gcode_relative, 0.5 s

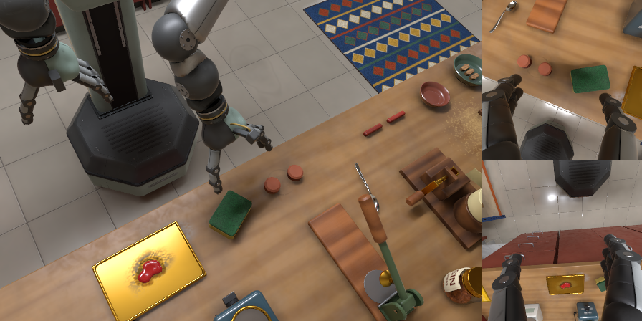R 430 -227 213, 0 0 -100, 0 100 0, 126, tips 0 -75 145, 23 74 147, 0 74 147, -23 74 147. L 669 31 118, 44 22 -87, 29 -95 -10, 124, tips 0 72 145, 23 -70 146, 0 -70 146, -23 -99 132. Camera 943 -241 849, -34 34 -88, 53 84 12

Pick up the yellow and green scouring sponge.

T1 G91 G1 X0.0 Y-0.4 Z-0.1 A0.1 B0.1 C0.0 S126.1
T2 G91 G1 X54.9 Y-47.3 Z-28.1 A4.5 B-16.6 C7.9 S124.8
